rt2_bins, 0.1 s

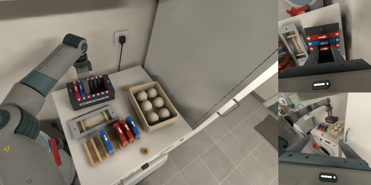R 362 -314 342, 23 87 -43, 85 -40 -34, 128. L 716 441 92, 0 1 -100, 92 40 1, 52. Base. Camera 241 261 701, 59 -14 -79, -4 -99 14

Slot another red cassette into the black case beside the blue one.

0 128 128 128 128 128 128 0 128 128 128 128 128 128 143 128 128 128
